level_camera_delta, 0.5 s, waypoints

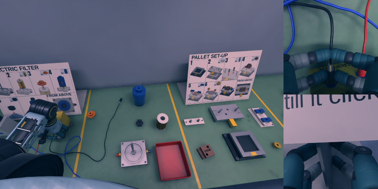R 732 354 -230, 98 2 -21, -19 52 -83, 0, tips 18 -8 130, 19 4 131, -19 7 131, -19 -5 131. L -438 625 227, -29 95 -13, -95 -30 -8, 0, tips 19 6 109, 19 -7 109, -19 -12 108, -19 12 108. Base. Camera 663, 0 79 62, 100 0 0

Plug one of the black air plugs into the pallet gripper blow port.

R500499499501500499500t500524485i500475484m500467477r500530478 L500500496500500500524t500514500i500486500m500492502r500508502 B500500500
